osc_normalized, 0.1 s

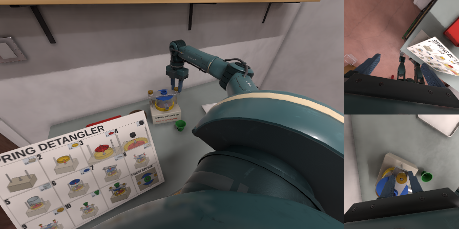R 464 -578 180, 0 0 -100, -100 -1 0, 36. L 464 230 390, 0 0 -100, 0 -100 0, 110. Base. Head -51 41. Camera 82 -65 552, 47 -58 -66, -78 -63 0

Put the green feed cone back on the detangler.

[0.001, 0.004, 0.087, 0.006, 0.005, -0.007, 0.35, 0.000, 0.000, 0.000, 0.000, 0.000, 0.000, -1.00, 0.000, 0.000, 0.000, 0.000, 0.000]
